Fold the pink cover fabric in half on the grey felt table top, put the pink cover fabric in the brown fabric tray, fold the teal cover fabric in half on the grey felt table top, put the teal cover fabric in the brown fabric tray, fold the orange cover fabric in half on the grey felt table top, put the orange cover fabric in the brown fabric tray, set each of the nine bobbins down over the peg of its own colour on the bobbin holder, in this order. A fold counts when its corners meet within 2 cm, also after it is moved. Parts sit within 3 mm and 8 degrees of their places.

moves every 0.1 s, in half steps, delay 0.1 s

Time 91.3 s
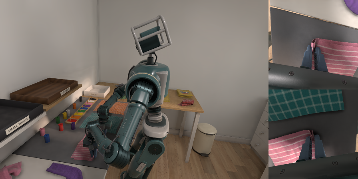C521 R459684483500600500599500488013e479624554 L453683432500600500401500512011e494617370

R508502497 L509502500
R509502500500500500508 L509502500500500500508
R510502498 L509502500
R509502500500500500508 L510502498500500500508
R510500498 L510500498
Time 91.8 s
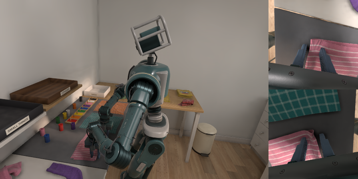C521 R462684482500600500599500488032e480625554 L455684432500600500401500512032e495616370

R509500500500500500508 L510500498500500500508
R509500500 L509500500
R509500500500500500508 L507500499500500500508
R510500498 L508502497
R509500500 L510500498
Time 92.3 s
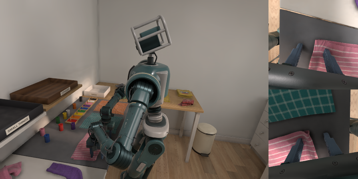C521 R464684482500600500599500488056e481625554 L457684432500600500401500512056e496616369

R507500499 L512500499
R504500500 L509500500
R503500499 L509500500
R503500499 L510500498
R504500500 L510500498
